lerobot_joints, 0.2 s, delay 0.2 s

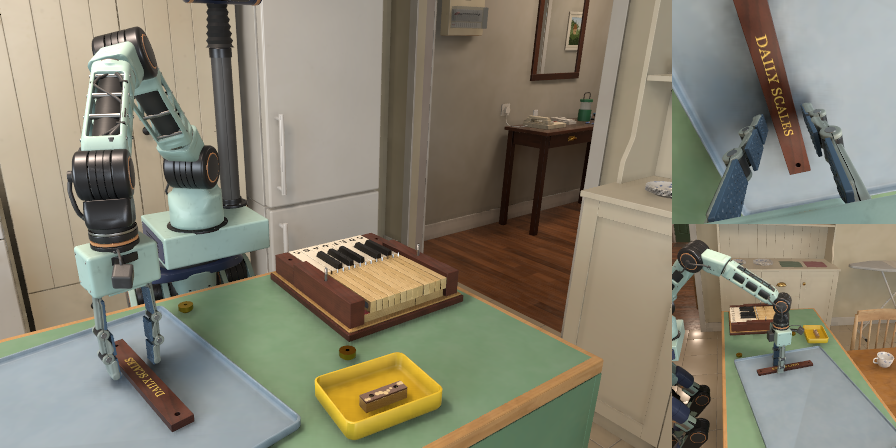R joints 43 39 21 83 -15 61 -27, 524 -271 33, -1 1 -100, 15 -99 -1, 48. Torso joints 303. Base. Camera 1254 -379 472, -79 52 -32, 55 84 0
{"j1.pos": 42.6, "j2.pos": 39.4, "j3.pos": 21.2, "j4.pos": 82.7, "j5.pos": -15.1, "j6.pos": 61.4, "j7.pos": -27.3, "grip.pos": 35, "t1.pos": 302.8, "forward.pos": 0.0, "left.pos": 0.0, "turn_left.pos": 0.0}

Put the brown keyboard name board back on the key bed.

{"j1.pos": 42.5, "j2.pos": 39.7, "j3.pos": 21.1, "j4.pos": 82.9, "j5.pos": -15.2, "j6.pos": 60.8, "j7.pos": -27.2, "grip.pos": 6, "t1.pos": 302.8, "forward.pos": -0.1, "left.pos": 0.2, "turn_left.pos": 0.0}
